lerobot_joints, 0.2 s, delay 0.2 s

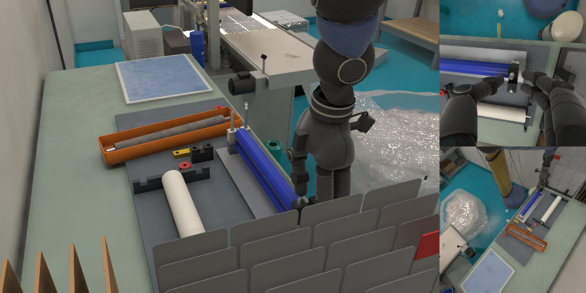R joints 97 48 -120 116 -72 -9 75, 635 -330 999, -2 -12 -99, 16 98 -12, 33, tips 0 -29 176, 15 27 177, -15 27 178. Torso joints 905. Base. Camera 1008 55 1442, -39 -74 -54, -88 47 -2
{"j1.pos": 96.8, "j2.pos": 48.1, "j3.pos": -120.1, "j4.pos": 115.7, "j5.pos": -72.0, "j6.pos": -8.6, "j7.pos": 75.4, "grip.pos": 22, "thumb_x.pos": 0.0, "thumb_y.pos": -28.7, "thumb_z.pos": 176.3, "index_x.pos": 15.2, "index_y.pos": 27.0, "index_z.pos": 177.4, "middle_x.pos": -15.2, "middle_y.pos": 26.8, "middle_z.pos": 177.6, "t1.pos": 904.7, "forward.pos": 0.0, "left.pos": 0.0, "turn_left.pos": 0.0}

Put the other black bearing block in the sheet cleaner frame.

{"j1.pos": 102.1, "j2.pos": 51.4, "j3.pos": -120.0, "j4.pos": 117.4, "j5.pos": -74.6, "j6.pos": -5.1, "j7.pos": 73.5, "grip.pos": 22, "thumb_x.pos": 0.0, "thumb_y.pos": -29.3, "thumb_z.pos": 176.3, "index_x.pos": 15.2, "index_y.pos": 27.4, "index_z.pos": 177.4, "middle_x.pos": -15.2, "middle_y.pos": 27.2, "middle_z.pos": 177.6, "t1.pos": 902.5, "forward.pos": 0.0, "left.pos": -0.1, "turn_left.pos": 0.0}
